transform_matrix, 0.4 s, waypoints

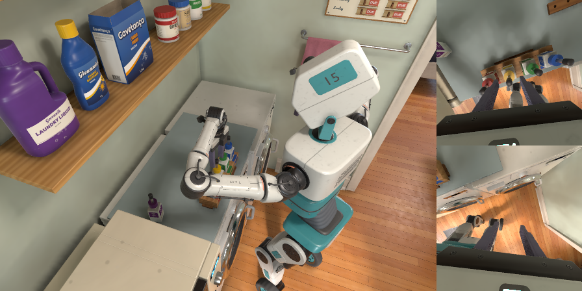R 329 -280 239, 0 0 -100, 0 -100 0, 60. L 392 247 203, 0 0 -100, 28 -96 0, 60. Base. Camera -233 782 1121, 53 -46 -71, -67 -74 -1
right matrix: 1.000 0.004 -0.003 0.329 0.004 -1.000 0.000 -0.280 -0.003 0.000 -1.000 0.239; gripper: 0.060
left matrix: 0.961 0.278 0.003 0.392 0.278 -0.961 -0.002 0.247 0.002 0.002 -1.000 0.203; gripper: 0.060
base: 0.000 0.000 0.000

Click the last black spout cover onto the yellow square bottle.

right matrix: 1.000 0.004 -0.003 0.329 0.004 -1.000 0.000 -0.281 -0.003 0.000 -1.000 0.239
left matrix: 0.961 0.277 0.003 0.351 0.277 -0.961 -0.001 0.246 0.003 0.001 -1.000 0.263
